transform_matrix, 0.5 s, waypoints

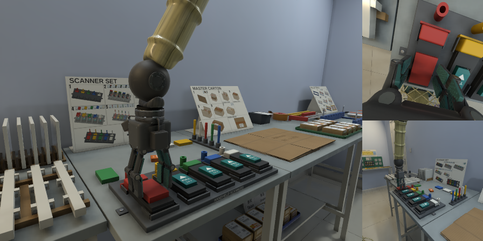R 561 63 62, 0 -1 -100, -12 -99 1, 62. Base. Camera 187 332 297, 71 -68 -19, -69 -72 2
matrix: 0.993 -0.116 -0.001 0.561 -0.116 -0.993 -0.006 0.063 -0.001 0.006 -1.000 0.062; gripper: 0.062
base: 0.000 0.000 0.000

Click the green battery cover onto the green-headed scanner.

matrix: 0.989 -0.145 -0.001 0.760 -0.145 -0.989 0.002 0.074 -0.002 -0.001 -1.000 0.066; gripper: 0.065
